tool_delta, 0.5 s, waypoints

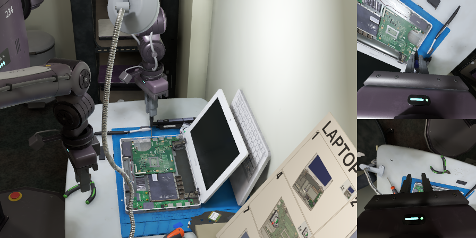R -195 767 789, 0 100 0, -47 0 88, 26. L -50 793 1123, 1 100 0, -56 0 83, 11. Base. Camera 916, 2 59 81, 100 -4 0

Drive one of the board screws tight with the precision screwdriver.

R500500500 L500500500501500366489 B500500500
